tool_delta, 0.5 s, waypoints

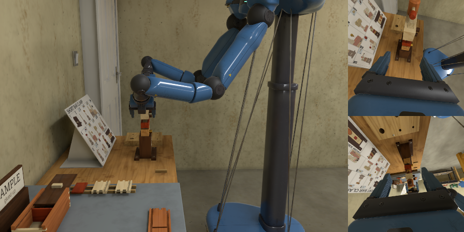R -149 272 1688, 2 73 -68, 100 0 4, 80. L -134 299 1329, -4 67 74, 100 1 4, 79. Base. Camera 540, 0 23 97, 100 0 0

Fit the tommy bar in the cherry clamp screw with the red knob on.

done
